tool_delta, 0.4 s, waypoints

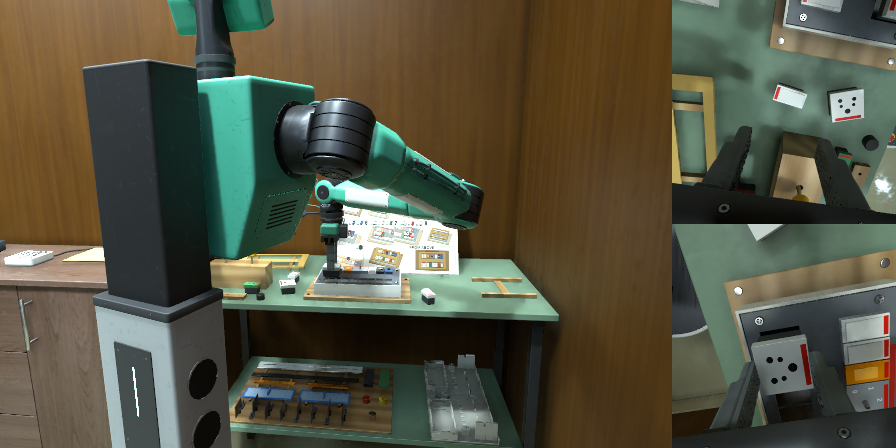R -17 365 1259, -1 100 -1, 14 1 99, 44. L -147 302 1379, 0 100 0, -14 0 -99, 56. Base. Camera 459, 0 20 98, 100 2 0

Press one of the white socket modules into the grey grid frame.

R498500521500500500484 L500500500500500500500
